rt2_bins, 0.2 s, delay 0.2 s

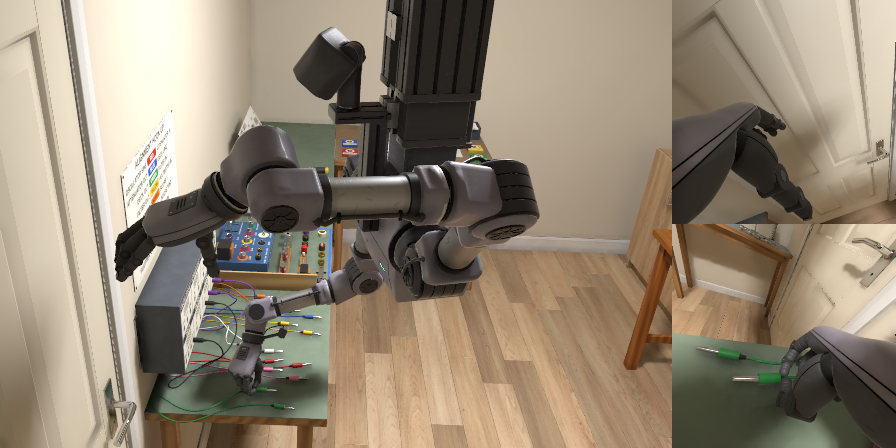R 323 -244 818, -15 12 -98, 66 75 -1, 0, tips 14 40 107, 21 54 108, 5 45 63, -12 43 56, -28 40 51. L 503 367 1621, 13 -18 -98, -98 15 -16, 96, tips 15 12 123, 26 -105 124, 5 -106 125, -16 -106 122, -40 -102 103. Base. Camera 481 1174 2103, -22 -86 -47, -97 23 4

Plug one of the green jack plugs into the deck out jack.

0 119 131 152 140 149 99 255 128 128 128 128 128 128 128 127 130 128 128 130 128 128 130 128 128 128 128 128 128 0 128 128 128 128 128 128 128 128 128 128 128 128 128 128 128 128 128 128
